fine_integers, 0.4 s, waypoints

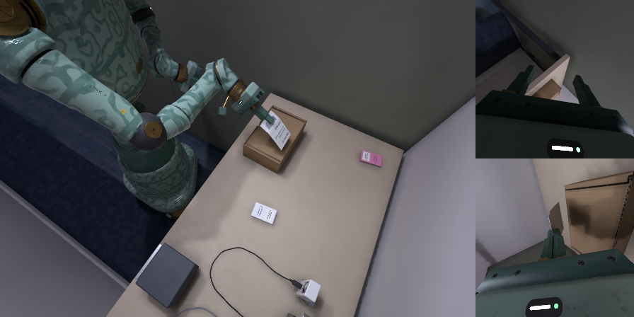R 570 -150 174, 76 -43 -49, -44 23 -87, 0. L 359 94 78, 81 14 -57, 47 44 77, 77. Base. Camera 479 -626 765, -1 49 -87, 100 3 1
56968,-14963,17364,-12008,20197,-11890,25,35915,9360,7804,11404,19831,7619,7749,0,0,0

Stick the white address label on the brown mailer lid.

58860,-11173,16647,-11605,20210,-12153,16,35900,9345,7813,11407,19824,7616,7749,0,0,0
